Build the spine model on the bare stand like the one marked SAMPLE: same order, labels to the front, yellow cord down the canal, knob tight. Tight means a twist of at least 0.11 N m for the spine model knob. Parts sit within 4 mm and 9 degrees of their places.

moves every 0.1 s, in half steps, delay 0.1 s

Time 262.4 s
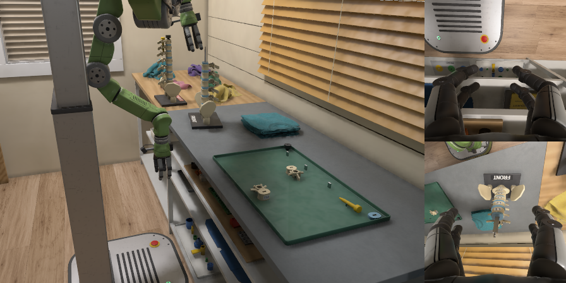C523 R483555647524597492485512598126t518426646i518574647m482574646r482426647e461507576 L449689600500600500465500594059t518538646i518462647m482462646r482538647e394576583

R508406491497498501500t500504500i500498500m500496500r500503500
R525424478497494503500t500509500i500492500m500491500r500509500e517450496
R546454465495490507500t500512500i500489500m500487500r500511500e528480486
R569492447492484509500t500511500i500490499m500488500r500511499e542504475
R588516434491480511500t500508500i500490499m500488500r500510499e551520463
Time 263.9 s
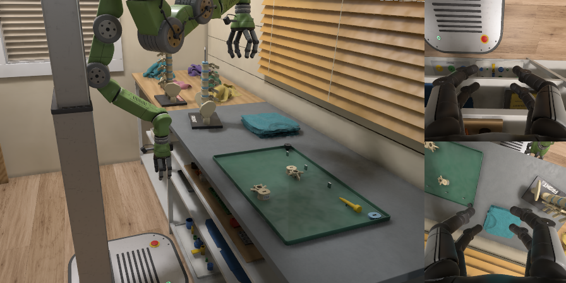C523 R535561595500599487433510573058t518460647i518533647m482534647r482467647e489517542 L449689600500600500465500594059t518538646i518462647m482462647r482538647e394576583

R548556386504472515500t500508499i500485497m500487497r500514497e517540436 Le500498500
R543556386506470516500t500502500i500498500m500499500r500501500
R535558384507470514500t500503500i500497500m500497500r500503500
R532560383510470513500t500502500i500506501m500505501r500495501
R525560382512468512500
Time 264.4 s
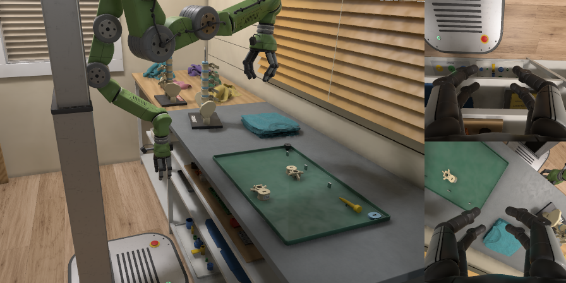C523 R547579562488599493414494550044t518468647i518528646m482528646r482472646e491527524 L449689600500600500465500594059t518538646i518462647m482462646r482538647e394576583

R519560382514468513500e496540439 Le500498500
R511562380515468511500e491538441
R506564381518466508500
R499566382522466505500
R494566384523466503500
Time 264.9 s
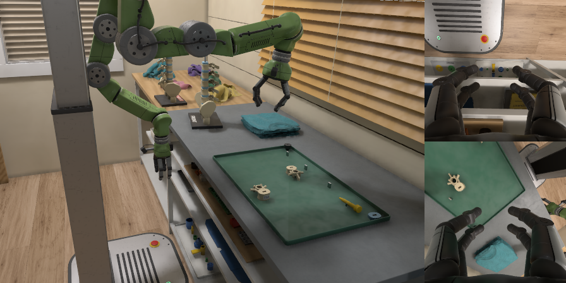C523 R551594534480598503405480523046t518469646i518531646m482531646r482470646e489536508 L449689600500600500465500594059t518538646i518462647m482462647r482538647e394576583

R488568383524466500500e478540451 Le502500501
R484568386524464495500
R479566388525464493500
R477564394526466492500
R474558404524470489500
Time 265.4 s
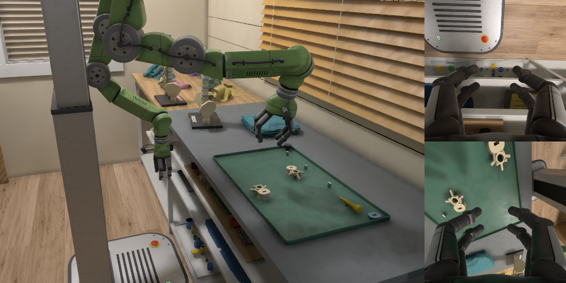C523 R547613501479595521403482483046t518469646i518531646m482531646r482470646e484545495 L449689600500600500465500594059t518538646i518462647m482462647r482538647e394576583

R476554415522472485500
R477546429517476486500
R479540443514480489500
R483532458508486491500
R489528471506490492500
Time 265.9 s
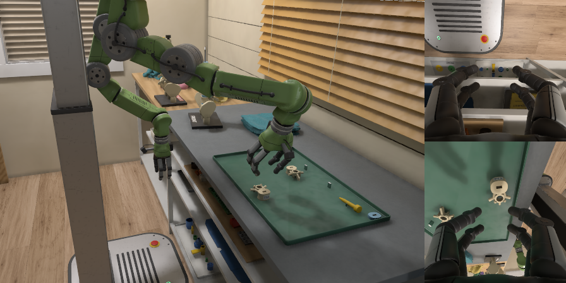C523 R542625485483593533407496463046t518469646i518531646m482531646r482470646e482549488 L449689600500600500465500594059t518538646i518462647m482462646r482538647e394576583

R494520484504494495500
R497512492
R497506497
hold
hold
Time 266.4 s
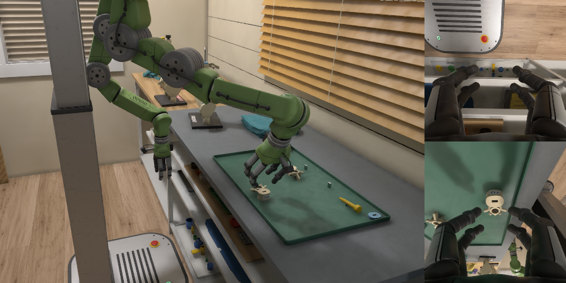C523 R541629481484593534409499460046t518469646i518531646m482531646r482470646e482550487 L449689600500600500465500594059t518538646i518462647m482462646r482538647e394576583

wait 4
R498500504
hold
R498498504
hold
hold
